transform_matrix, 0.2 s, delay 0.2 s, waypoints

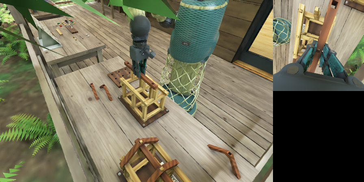R 796 -88 292, 1 0 -100, 91 -41 1, 19. Base. Camera 1336 211 743, -62 -37 -69, -50 86 0
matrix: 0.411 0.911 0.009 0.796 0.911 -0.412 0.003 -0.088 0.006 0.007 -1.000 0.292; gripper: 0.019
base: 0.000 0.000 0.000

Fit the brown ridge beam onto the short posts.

matrix: 0.404 0.915 0.003 0.762 0.915 -0.404 0.001 -0.080 0.002 0.003 -1.000 0.294; gripper: 0.010
